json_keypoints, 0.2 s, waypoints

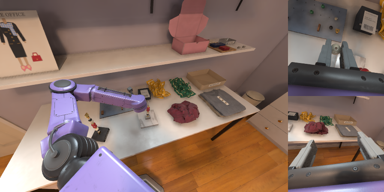R 317 -460 1159, 84 53 -12, 53 -76 38, 94. L 455 368 1021, 41 58 -70, 82 -58 0, 23. Head 34 45. Camera 117 46 1543, 59 40 -71, 56 -83 0
{"right": {"points": [215.9, -523.1, 1173.8, 286.4, -416.5, 1137.5, 347.0, -502.7, 1181.1]}, "left": {"points": [405.5, 298.5, 1105.5, 472.2, 355.7, 1021.0, 437.3, 380.3, 1020.9]}, "head": [0.593, 0.785]}

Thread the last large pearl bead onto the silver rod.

{"right": {"points": [215.9, -523.6, 1173.8, 286.2, -416.9, 1137.5, 346.9, -503.0, 1181.1]}, "left": {"points": [394.2, 240.9, 1136.4, 454.9, 301.5, 1051.9, 439.1, 313.9, 1051.8]}}
